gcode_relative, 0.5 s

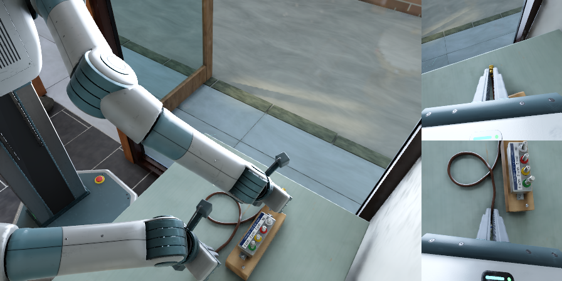R 731 103 817, 5 42 -91, 99 -12 0, 6. L 758 360 819, 7 62 -78, 99 -11 0, 9. Camera 931 -133 1567, -44 51 -74, 75 66 1

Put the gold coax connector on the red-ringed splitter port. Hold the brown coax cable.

T1 G91 G1 X-0.8 Y-4.0 Z7.3 A0.0 B0.0 C0.0 S0.4
T2 G91 G1 X0.8 Y-0.6 Z36.7 A-8.9 B-3.4 C4.4 S0.0
